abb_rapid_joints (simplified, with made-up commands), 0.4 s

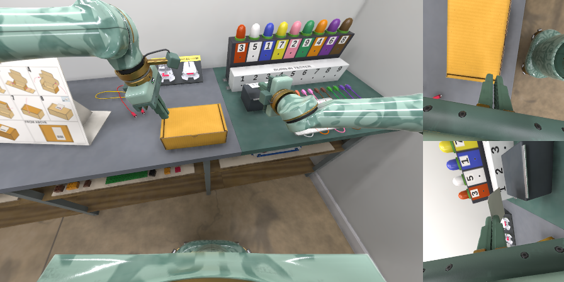R joints 103 50 -111 120 17 -68 30, 629 -178 170, 95 17 -27, -26 -6 -96, 0. L joints 120 42 -103 111 127 -87 5, 492 138 172, 9 -17 -98, -100 -4 -9, 5. Torso joints 246. Base. Head 0 54. Camera 179 0 470, 58 0 -81, 0 -100 0
T_ROB_R: MoveAbsJ [103.5,49.6,-111.4,119.6,17.0,-68.4,30.0], v10, fine, tool0;
T_ROB_R: g_MoveTo 0.0;
T_ROB_L: MoveAbsJ [120.3,41.8,-103.1,111.1,127.1,-87.2,4.8], v10, fine, tool0;
T_ROB_L: g_MoveTo 4.9;
Set_torso [245.9];
Set_base [0.0,0.0,0.0];
Set_head [-0.1,54.4];

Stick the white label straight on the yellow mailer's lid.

T_ROB_R: MoveAbsJ [99.1,35.9,-107.0,124.0,27.7,-91.6,37.9], v300, fine, tool0;
T_ROB_R: g_MoveTo 0.1;
T_ROB_L: MoveAbsJ [120.4,41.9,-103.1,111.2,127.1,-87.2,4.8], v10, fine, tool0;
T_ROB_L: g_MoveTo 7.4;
Set_base [0.1,0.1,0.0];
